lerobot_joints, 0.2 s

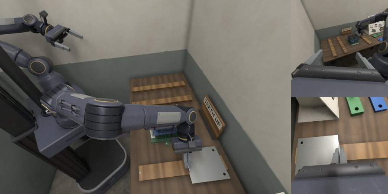R joints 74 53 45 76 90 -75 122, 322 -687 893, -33 -43 -84, -81 58 1, 3. L joints -14 -39 7 141 39 37 109, 263 59 1241, 53 -73 -43, -84 -52 -14, 110. Torso joints 583. Base. Camera 95 -754 1508, 42 57 -70, 75 -66 -8
{"right_j1.pos": 73.9, "right_j2.pos": 52.5, "right_j3.pos": 45.3, "right_j4.pos": 75.6, "right_j5.pos": 89.6, "right_j6.pos": -75.3, "right_j7.pos": 122.0, "right_grip.pos": 2, "left_j1.pos": -14.4, "left_j2.pos": -38.5, "left_j3.pos": 7.1, "left_j4.pos": 140.6, "left_j5.pos": 39.4, "left_j6.pos": 36.9, "left_j7.pos": 108.6, "left_grip.pos": 100, "t1.pos": 582.7, "forward.pos": 0.0, "left.pos": 0.0, "turn_left.pos": 0.0}

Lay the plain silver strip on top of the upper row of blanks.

{"right_j1.pos": 74.2, "right_j2.pos": 47.7, "right_j3.pos": 46.9, "right_j4.pos": 79.4, "right_j5.pos": 91.8, "right_j6.pos": -76.7, "right_j7.pos": 123.0, "right_grip.pos": 0, "left_j1.pos": -14.4, "left_j2.pos": -38.6, "left_j3.pos": 6.9, "left_j4.pos": 140.6, "left_j5.pos": 39.4, "left_j6.pos": 37.0, "left_j7.pos": 108.4, "left_grip.pos": 100, "t1.pos": 583.0, "forward.pos": 0.0, "left.pos": -0.1, "turn_left.pos": 0.0}
